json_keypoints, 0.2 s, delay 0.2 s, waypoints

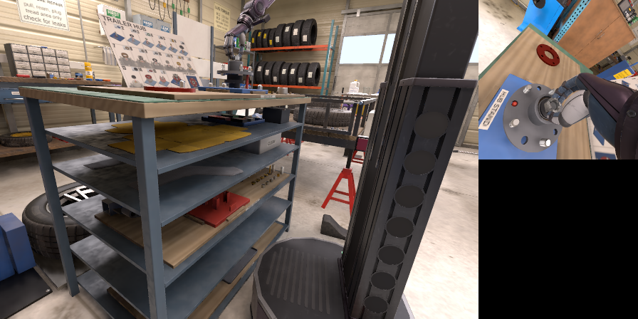R 440 -168 1004, -1 0 -100, 54 84 -1, 23, tips 13 20 104, 20 56 105, 5 56 104, -8 35 48, -18 34 44. Base. Camera 131 707 891, 28 -91 -30, -95 -31 5
{"arm": {"points": [441.0, -168.0, 1124.2, 428.5, -186.7, 1004.4, 451.7, -150.1, 1004.1], "thumb": [12.6, 20.3, 104.1], "index": [19.8, 55.9, 105.3], "middle": [5.3, 56.3, 104.5], "ring": [-8.2, 35.1, 48.4], "little": [-18.2, 34.5, 43.7]}, "base": [0.0, 0.0, 0.000]}

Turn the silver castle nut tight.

{"arm": {"points": [439.4, -166.3, 1123.5, 427.9, -175.0, 1003.7, 449.2, -158.7, 1003.4], "thumb": [16.5, 36.8, 100.1], "index": [18.6, 48.0, 103.2], "middle": [5.3, 50.4, 103.0], "ring": [-8.2, 35.7, 48.0], "little": [-17.4, 33.7, 43.9]}, "base": [0.0, 0.1, 0.000]}
